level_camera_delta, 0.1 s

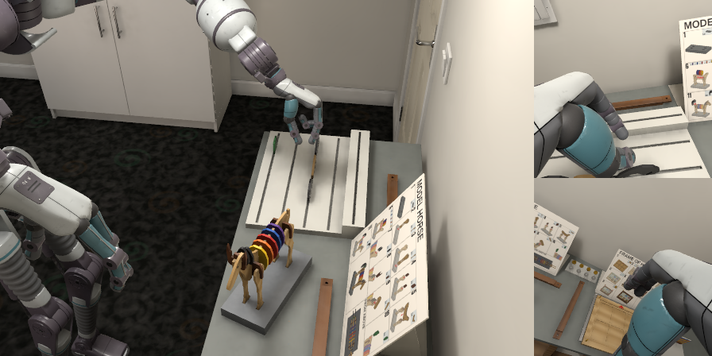R -280 621 551, 0 100 0, 95 0 -30, 119, tips 21 -14 152, 30 130 154, 6 130 155. L 89 967 1297, 4 92 -39, -100 2 -5, 4, tips 21 -40 153, 24 -76 155, 8 -54 93. Base. Camera 1152, -1 65 76, 100 2 0

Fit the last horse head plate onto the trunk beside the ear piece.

R500499500500500500500t500500500i500500500 L520533556495496501501t500500500i500500500m500500501 B500500500
